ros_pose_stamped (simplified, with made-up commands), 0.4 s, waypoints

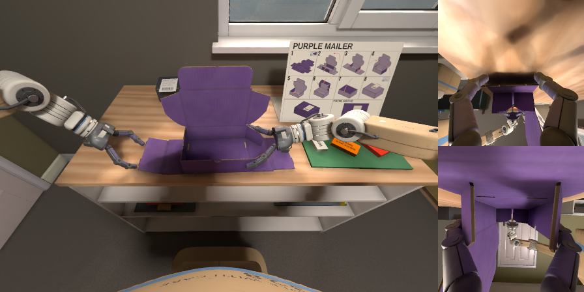R 465 -93 49, 1 93 -38, -100 1 0, 126, tips 0 -86 139, 0 81 141. L 451 288 23, 2 -57 -82, 100 4 -1, 83, tips 0 50 146, 0 -49 147. Base. Head 0 50. Camera 111 1 473, 64 0 -77, 0 -100 0
right_pose: {position: {x: 0.4650, y: -0.0927, z: 0.0492}, orientation: {x: -0.583, y: 0.590, z: 0.393, w: 0.397}}
right_gripper: {position: 0.1261}
right_thumb: {thumb_x: 0.0000, thumb_y: -0.0860, thumb_z: 0.1388}
right_index: {index_x: 0.0000, index_y: 0.0814, index_z: 0.1408}
left_pose: {position: {x: 0.4511, y: 0.2880, z: 0.0225}, orientation: {x: 0.661, y: 0.687, z: -0.211, w: 0.215}}
left_gripper: {position: 0.0825}
left_thumb: {thumb_x: 0.0000, thumb_y: 0.0500, thumb_z: 0.1456}
left_index: {index_x: 0.0000, index_y: -0.0491, index_z: 0.1466}
base: {forward: 0.0000, left: 0.0000, turn_left: 0.000}
head: {pan: -0.001, tilt: 0.873}

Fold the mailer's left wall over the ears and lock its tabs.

right_pose: {position: {x: 0.4649, y: -0.0926, z: 0.0490}, orientation: {x: -0.583, y: 0.590, z: 0.393, w: 0.397}}
right_thumb: {thumb_x: 0.0000, thumb_y: -0.0760, thumb_z: 0.1438}
right_index: {index_x: 0.0000, index_y: 0.0696, index_z: 0.1468}
left_pose: {position: {x: 0.4529, y: 0.2730, z: 0.0137}, orientation: {x: 0.647, y: 0.673, z: -0.248, w: 0.258}}
left_gripper: {position: 0.0828}
left_index: {index_x: 0.0000, index_y: -0.0495, index_z: 0.1465}
head: {pan: -0.004, tilt: 0.872}
